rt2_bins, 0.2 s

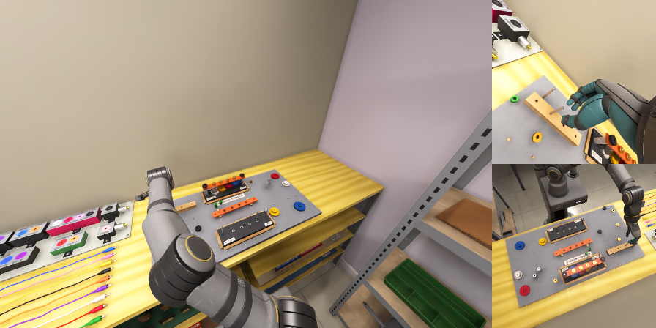R 612 212 113, 0 0 -100, 100 2 0, 18, tips 12 24 105, 20 55 105, 6 54 105. Base. Camera 21 122 624, 76 -35 -55, -42 -91 0

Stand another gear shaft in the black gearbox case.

0 129 129 128 128 128 128 198 128 128 128 128 128 128 128 128 128 128 128 128
